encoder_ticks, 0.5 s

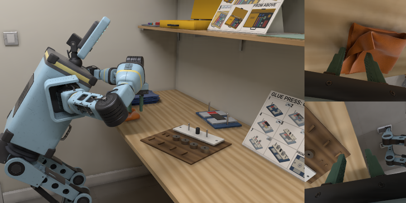R joints 130 74 -66 129 -68 112 -25, 362 -334 201, -1 -1 -100, -100 8 1, 40. L joints 111 53 -80 116 -88 78 -123, 468 179 32, -1 -31 -95, -7 -95 31, 40. Torso joints 307. Base. Camera -28 -1552 613, 35 89 -28, 93 -36 0
3522,2884,1299,3519,1269,3325,1763,40,3313,2650,1132,3365,1050,2930,648,40,307,0,0,2048

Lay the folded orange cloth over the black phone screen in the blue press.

3522,2885,1299,3518,1268,3324,1762,40,3350,2628,1150,3365,1079,2977,678,56,307,0,0,2048
